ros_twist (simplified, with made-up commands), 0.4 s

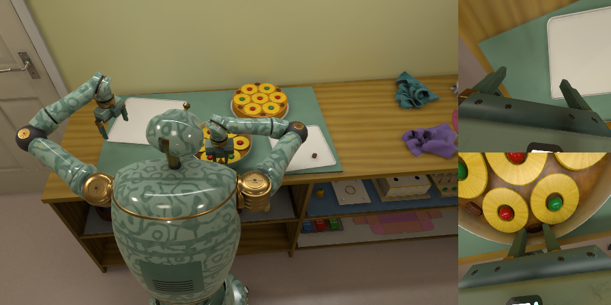R 404 -119 44, -1 -1 -100, 9 -100 1, 33. L 486 307 167, 0 1 -100, 89 -46 0, 110. Base. Camera -464 -189 1078, 67 3 -75, 2 -100 -2

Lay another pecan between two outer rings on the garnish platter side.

right_twist: {linear: {x: 0.001, y: 0.000, z: 0.014}, angular: {x: 0.00, y: 0.00, z: 0.00}}
right_gripper: {position: 0.043}
left_twist: {linear: {x: 0.000, y: 0.000, z: 0.000}, angular: {x: 0.00, y: 0.00, z: 0.00}}
left_gripper: {position: 0.110}
cmd_vel: {linear: {x: 0.000, y: 0.000}, angular: {z: 0.000}}
